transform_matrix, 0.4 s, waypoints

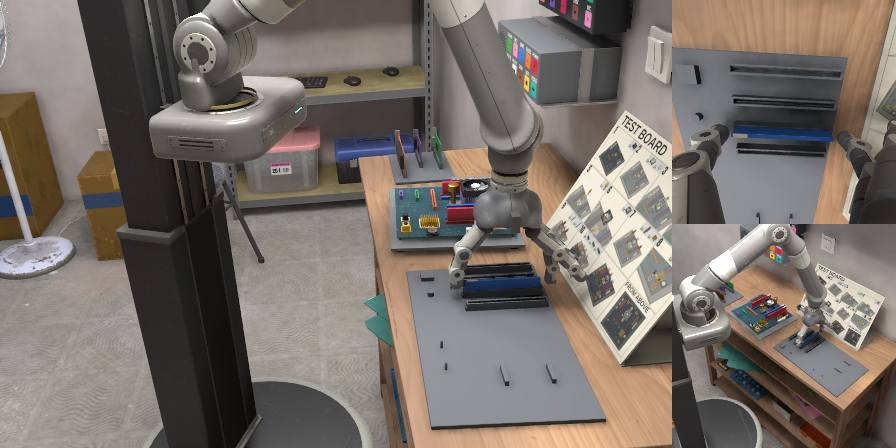R 585 -15 48, 0 0 -100, 94 34 0, 143, tips 0 -84 176, 30 125 157, 0 82 178, -30 125 157. Base. Camera 713 -1104 717, -33 83 -46, 94 34 -7
matrix: -0.339 0.941 -0.003 0.585 0.941 0.339 0.003 -0.015 0.004 -0.002 -1.000 0.048; gripper: 0.143; thumb: 0.000 -0.084 0.176; index: 0.030 0.125 0.157; middle: 0.000 0.082 0.178; ring: -0.030 0.125 0.157
base: 0.000 0.000 0.000

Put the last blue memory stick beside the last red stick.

matrix: -0.339 0.941 -0.003 0.585 0.941 0.339 0.003 -0.015 0.004 -0.001 -1.000 0.048; gripper: 0.115; thumb: 0.000 -0.077 0.176; middle: 0.000 0.074 0.178; ring: -0.030 0.125 0.156
